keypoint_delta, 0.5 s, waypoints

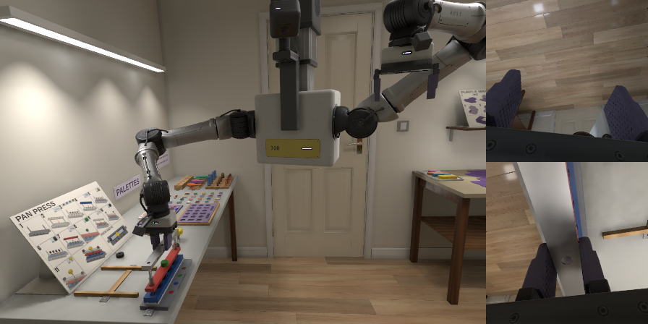R -280 414 801, 0 100 0, -100 0 9, 28. L 366 -14 631, 0 100 0, -90 0 44, 94. Base. Camera 1333, -1 19 98, 100 5 0

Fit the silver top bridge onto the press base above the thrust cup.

R501513500490501501509500500 L500500500 B500500500
